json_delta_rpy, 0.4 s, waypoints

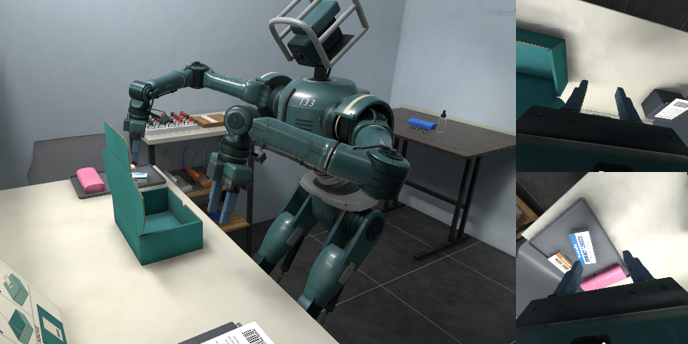R 501 -349 922, 15 -5 -99, 33 94 0, 74. L 486 231 962, 26 0 -97, 1 100 0, 51. Base. Camera 848 943 1374, -50 -78 -37, -85 53 3

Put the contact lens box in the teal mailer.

{"right": {"position": {"x": 0.1, "y": -54.4, "z": -26.1}, "rotation": {"roll": 0.3, "pitch": 1.5, "yaw": -4.9}}, "left": {"position": {"x": 0.2, "y": 0.0, "z": 0.2}}}
